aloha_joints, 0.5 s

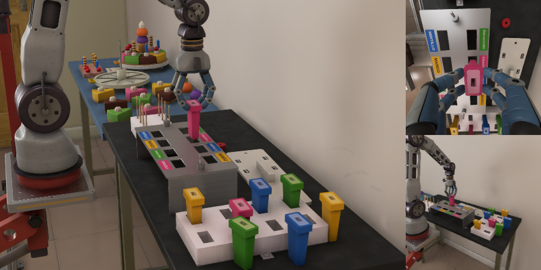R joints -2 6 124 0 50 3, 680 16 201, 0 0 -100, 100 0 0, 28, tips 18 -22 146, 18 23 146, -18 22 146, -18 -22 146. Torso joints 413. Camera 222 -1509 698, 28 89 -35, 95 -31 -1
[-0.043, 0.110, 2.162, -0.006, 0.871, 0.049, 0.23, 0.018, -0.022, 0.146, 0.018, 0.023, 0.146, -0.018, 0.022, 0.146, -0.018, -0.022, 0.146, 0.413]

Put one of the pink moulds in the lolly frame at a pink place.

[-0.047, 0.174, 2.225, -0.007, 0.744, 0.045, 0.11, 0.018, -0.010, 0.142, 0.018, 0.004, 0.140, -0.018, 0.004, 0.140, -0.018, -0.004, 0.140, 0.413]
